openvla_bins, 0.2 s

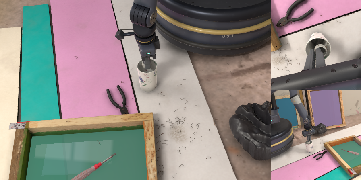R 42 -92 1369, 8 65 76, -17 -74 65, 6. Camera 1116, -7 -65 -76

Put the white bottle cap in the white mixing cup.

129 141 142 128 128 128 13
